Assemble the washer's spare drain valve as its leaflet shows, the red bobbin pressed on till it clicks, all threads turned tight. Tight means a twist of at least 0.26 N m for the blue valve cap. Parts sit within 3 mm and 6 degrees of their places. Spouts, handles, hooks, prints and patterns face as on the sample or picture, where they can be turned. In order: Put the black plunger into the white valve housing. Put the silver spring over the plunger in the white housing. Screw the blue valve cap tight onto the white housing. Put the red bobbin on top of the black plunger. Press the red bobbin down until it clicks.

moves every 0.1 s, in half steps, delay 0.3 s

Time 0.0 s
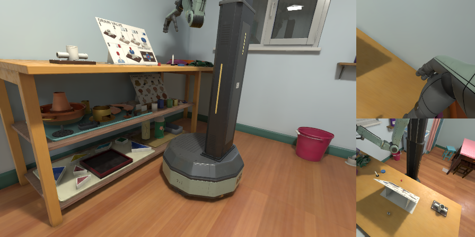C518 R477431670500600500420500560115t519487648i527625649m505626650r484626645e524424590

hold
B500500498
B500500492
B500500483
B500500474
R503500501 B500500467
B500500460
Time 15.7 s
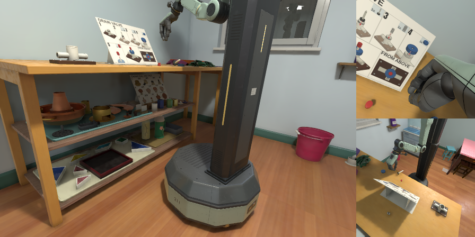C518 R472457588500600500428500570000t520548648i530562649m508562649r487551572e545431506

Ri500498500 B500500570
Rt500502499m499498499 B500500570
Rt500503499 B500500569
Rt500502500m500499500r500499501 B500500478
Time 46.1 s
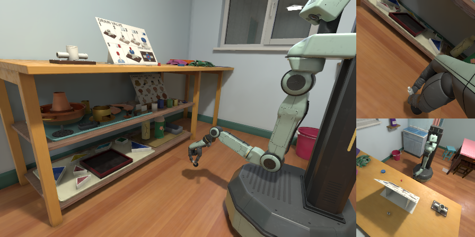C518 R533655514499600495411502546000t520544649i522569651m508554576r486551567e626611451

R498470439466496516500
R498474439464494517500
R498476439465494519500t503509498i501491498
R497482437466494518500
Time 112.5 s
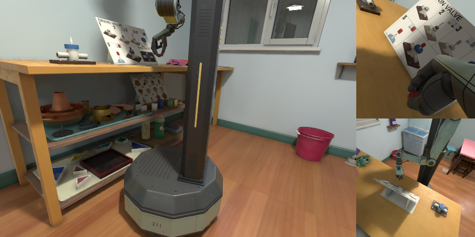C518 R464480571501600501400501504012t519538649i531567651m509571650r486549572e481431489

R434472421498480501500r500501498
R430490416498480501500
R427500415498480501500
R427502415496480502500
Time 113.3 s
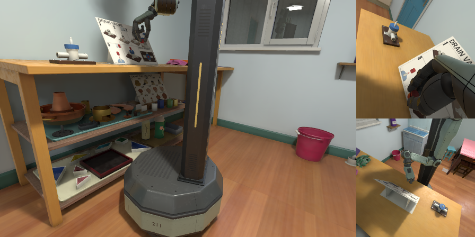C518 R440464544501600501403502476011t519538649i532566651m508571650r486551567e481431475

R432502421499482503500
R434502421497482504500
R435502422497480504500
R433502423499478503500
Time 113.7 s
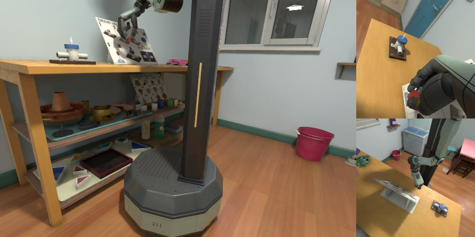C518 R422465524502600501408502462011t519538649i532566651m508571650r486551567e486430467

R433502423499482503500
R433502423
R432502421
R433502419
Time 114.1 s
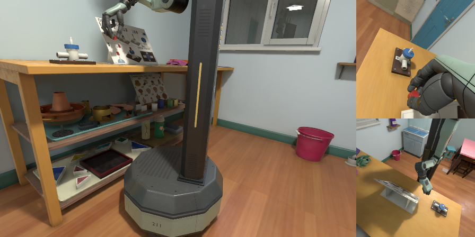C518 R408465507501600501415502448011t519538649i532566651m508571650r486551567e490430469

R433502419496500502500
R428502417
R429500419t503512497r500501500
R433500423499498503500
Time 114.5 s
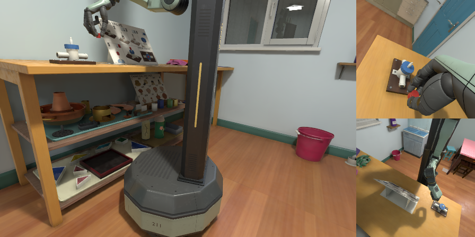C518 R393465490501600501416502447011t519538649i532566651m508571650r486551567e490431474

R443502434499494503500
R459502451497494504500
R475500470497494504500
R490500487
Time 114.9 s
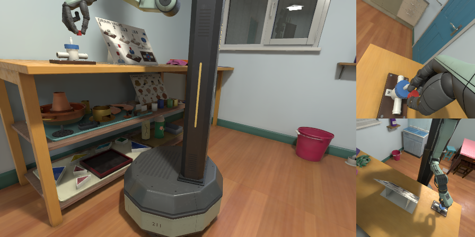C518 R378465474501600501416502445011t519538649i532566651m508571650r486551567e483431479

hold
hold
hold
hold
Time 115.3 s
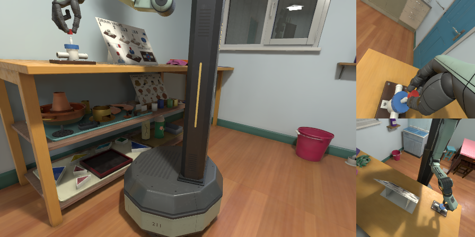C518 R373466468500600501418500442011t520538649i532566651m508571650r486552567e477431480

R500506500495500498500
R501512502492500497500
R501514502495500498500
R500514500
R500514500
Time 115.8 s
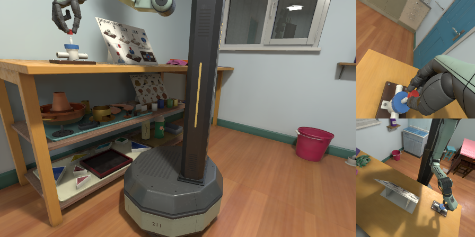C518 R373466468500600499418500442011t520538649i532566651m508571650r486552567e477431480

R500512500
R500508500
R500506500
R500504500
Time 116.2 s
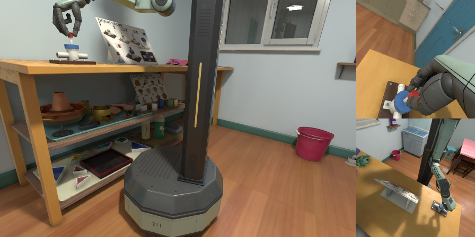C518 R374469468501600496418499442011t520538649i532566651m508571650r486552567e478431480

hold
hold
Rt501506499i499496499m500498499
R500502500500502500500t500501500i500500501m500499500
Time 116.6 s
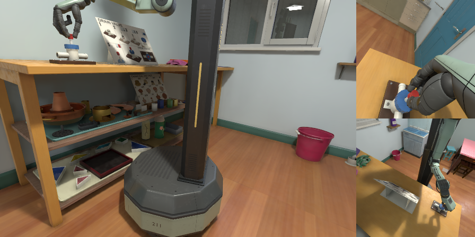C518 R374471468501600496418499442011t520538649i532566651m508571650r486552567e478431480

Rt500499500i500501500m500501500
R500502500500502500500m500501500
Rt500499500i500501499m500501500
Ri500501500m500502500
Rt501496500i500505500m500506500r500500501
